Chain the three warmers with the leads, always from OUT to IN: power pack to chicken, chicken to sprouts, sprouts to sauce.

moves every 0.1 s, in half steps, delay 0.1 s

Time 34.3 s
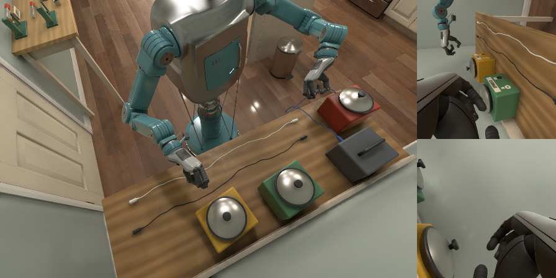C563 R486650282524567430566436460015t518525607i517569607m506543574e411667366 L600650369537567436587500550016t517475607i517431608m506457574e609643475

hold
hold
hold
hold
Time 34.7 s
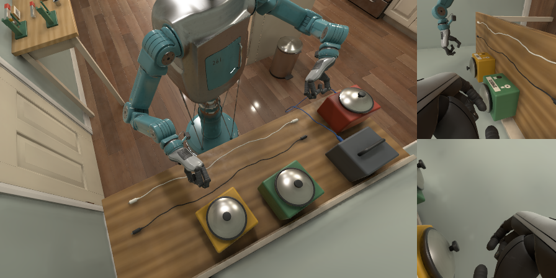C563 R487650282523567430566436460015t518525607i517569607m506543574e411667366 L601650369537567436587500550016t517475607i517431608m506457574e609643475

R485504493503502503500 L501504496500492503500
R467508483506506505500 L498508490501482506500
R449514474509508508500 L496514483504472508500
R437516469514510509500 L498518480504466511500
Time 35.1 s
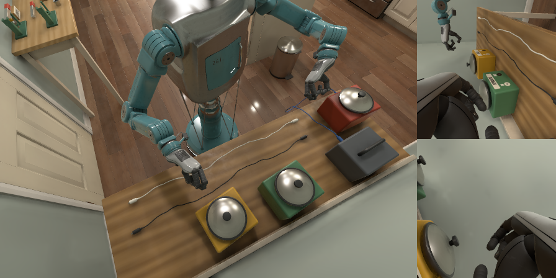C563 R484651281521569431566438458015t518525607i517569607m506543574e409666365 L601651369539568438583502555016t517475607i517431608m506457574e609644475

R431518467515512510500 L499518479502464510500
R431518467514512511500 L499518479502462510500
R433518465514512511500 L499518479504462511500
R433518465514512511500 L499520479503462513500
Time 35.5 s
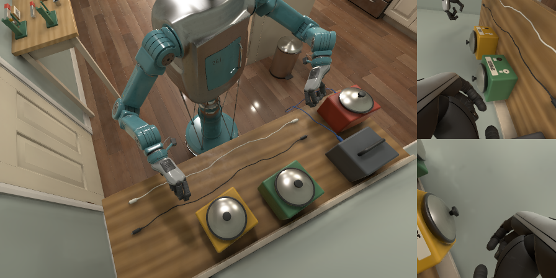C563 R468655273509578438567449446015t518525607i517569607m506543574e402658364 L601655364549573453563507577016t517475607i517431608m506457574e605650467

R433518465514512511500 L499520479503462513500
R431518467514510509500 L499520479504464511500
R430518466514512509500 L498520477504464511500
R427520463514512511500 L499520479504462511500
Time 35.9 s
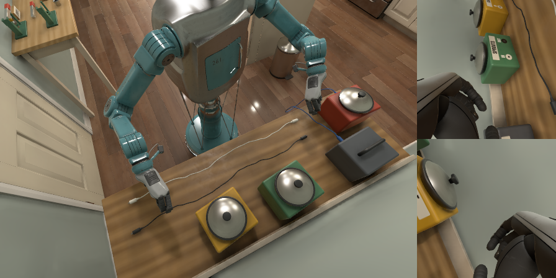C563 R453659266499584446565460436015t518525607i517569607m506543574e398652361 L601660360553579469540509591016t517475607i517431608m506457574e600654457

R425522462515512513500 L499520479502462510500
R424522461515514513500 L499520479502464510500
R427520463515514513500 L501522480504464511500
R433518465514512511500 L501524480504462511500
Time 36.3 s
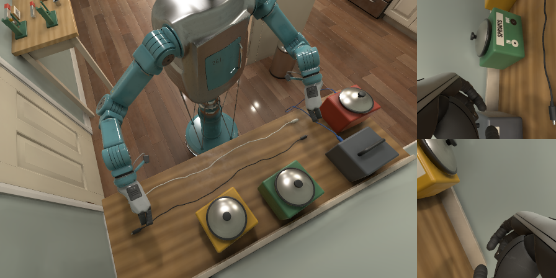C563 R438664259488589455562471427015t518525607i517569607m506543574e396648358 L601664357553583484516509598016t517475607i517431608m506457574e596657450

R445520473511510509500 L501526480504462511500
R457524477511508509500 L501528483502464510500
R464530481511510509500 L503532484502464510500
R470538483512510510500 L501540486504464511500
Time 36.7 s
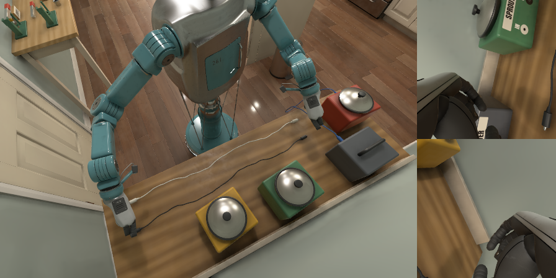C563 R426668253479591465558483420015t518525607i517569607m506543574e396642354 L601669353548588500488507599016t517475607i517431608m506457574e590659441

R482554488515512510500 L502550488504464511500
R492564491515512510500 L502556494502464510500
R498558496511510509500 L503552497502470510500
R501542498508506506500 L501540498502478507500
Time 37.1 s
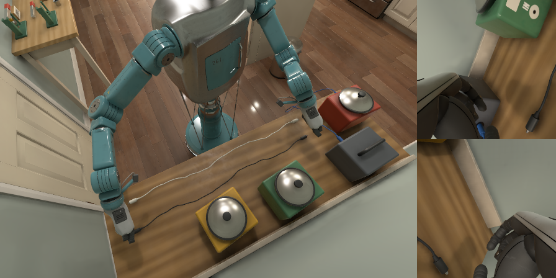C563 R421679251469592477552496415015t518525607i517569607m506543574e398639349 L601680352539591514461502592016t517475607i517431608m506457574e583660435

R500522500 L500522500500488503500
L500508500
R500500500500500500500
R502500501 L500500500500500500500
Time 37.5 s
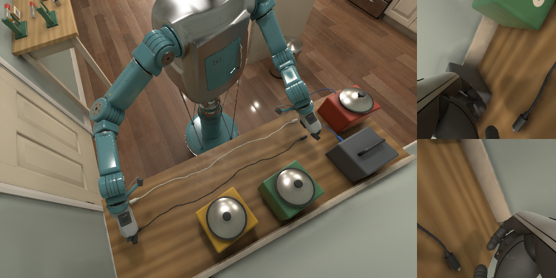C563 R421685251466592481550500413015t518525607i517569607m506543574e399640347 L601685352534592519451500587016t517475607i517431608m506457574e580661433

hold
R500512500 L500512500
R500534500 L500532500
R500556500500502500500 L500554500
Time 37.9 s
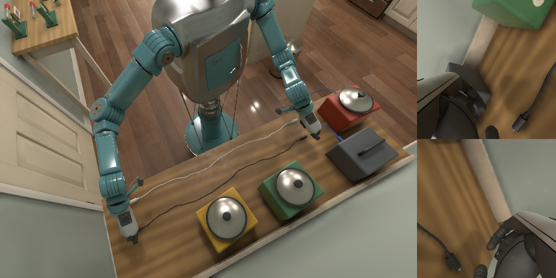C563 R421686251466592481550500413015t518525607i517569607m506543574e400640347 L601686352534592519451500587016t517475607i517431608m506457574e580662433

R500568500 L500568500
R500564500 L500564500
R500548500 L500548500
R502534501 L500532500500500500500
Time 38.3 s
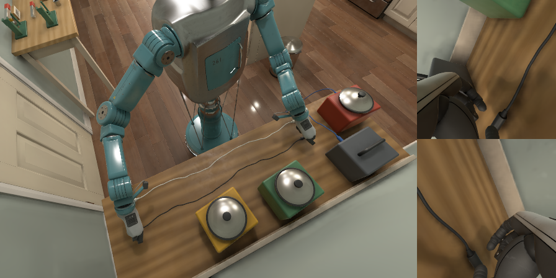C563 R421700251466592481549500413015t518525607i517569607m506543574e403646348 L602700352534592519451500587016t517475607i517431608m506457574e577665436

R500522500 L500524500
R500516500 L500516500
hold
hold
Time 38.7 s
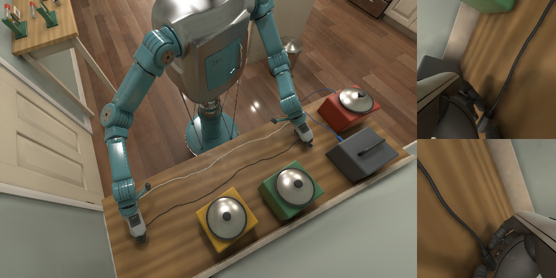C563 R421704251466592481549500413015t517525607i517568607m506543574e404648348 L602704352534592519451500587016t517475607i517431608m506457574e576666436

R500504500t500503500i500498501 Lt500497500i500503500
R498504499t500505500i500496501 L497504500t500495500i500505500
Ri500495501
Ri500495500 Li501505500
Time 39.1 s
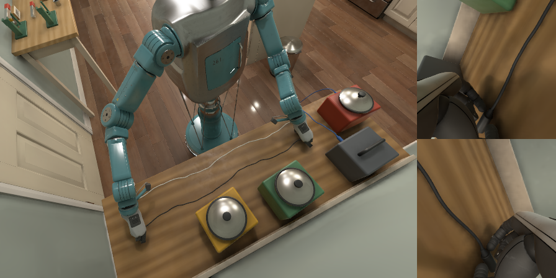C563 R421704250466592481549500413010t517529607i517565608m506543574e405648348 L602704351534592519451501587011t517471607i517435607m506457574e576666436

Rt500502500i500495500 Li501505501
Ri500495500 Lt500499500
Rt500502500i500495500 Lt500498500i500504501
Rt500503500i500495501 Lt500497500i500505500
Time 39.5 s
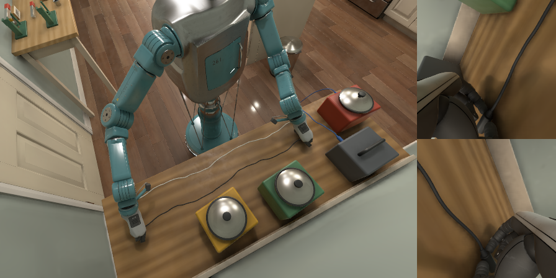C563 R421704250466592481549500413005t517531607i518560607m506543574e405648348 L601704351534592518451501587006t517469607i518439608m506457574e576666436

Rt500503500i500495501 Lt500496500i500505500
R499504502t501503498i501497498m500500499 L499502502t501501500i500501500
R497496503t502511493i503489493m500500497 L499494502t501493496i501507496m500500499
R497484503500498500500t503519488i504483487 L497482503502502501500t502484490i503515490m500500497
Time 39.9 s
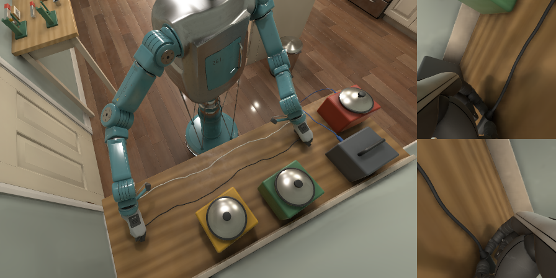C563 R421704251466592481549500413002t518533606i519558607m506543573e404648348 L601704351534592519451500587004t517468607i518442608m506457574e576666436

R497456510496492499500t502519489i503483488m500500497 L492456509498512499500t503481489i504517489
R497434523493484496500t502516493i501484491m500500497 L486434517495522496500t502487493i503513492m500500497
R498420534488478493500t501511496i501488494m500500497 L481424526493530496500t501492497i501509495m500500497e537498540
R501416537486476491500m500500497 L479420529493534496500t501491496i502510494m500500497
